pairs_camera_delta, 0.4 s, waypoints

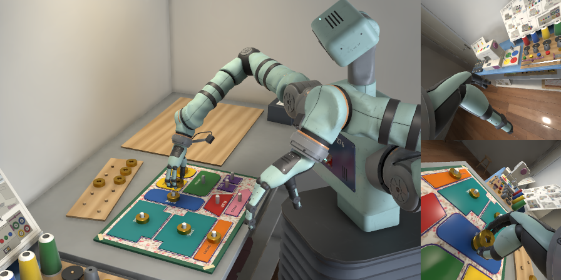R -103 131 1572, -1 89 45, -48 39 -79, 34, tips 13 15 104, 21 61 105, 6 61 105. L 108 123 860, 1 90 44, 87 -22 43, 81, tips 13 10 103, 18 -89 104, 3 -90 105. Base. Camera 885, 0 -90 -44

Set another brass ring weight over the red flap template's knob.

R: position x=+102 y=+13 z=-19 rotation rx=-0.2 ry=-22.9 rz=-12.1 grip=-15 thumb thumb_x=+1 thumb_y=+11 thumb_z=-2 index index_x=-1 index_y=-6 index_z=-1 middle middle_x=+0 middle_y=-6 middle_z=-2 | L: position x=+0 y=+0 z=+0 rotation rx=+0.0 ry=+0.0 rz=+0.0 | base forward=+0 left=+0 turn_left=+0.0
